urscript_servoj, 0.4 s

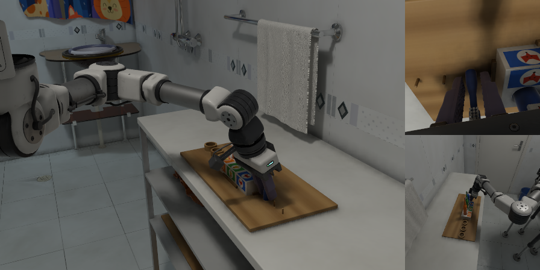R joints -36 88 95 118 113 80 110, 707 -191 32, 33 -9 -94, 26 97 0, 22. Torso joints 641. Camera 16 -715 507, 64 68 -36, 71 -70 -4
servoj([-0.6214, 1.5305, 1.6532, 2.0612, 1.9727, 1.3886, 1.9168])
rq_move(203)
set_torso([0.641])

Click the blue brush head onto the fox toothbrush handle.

rq_move(244)
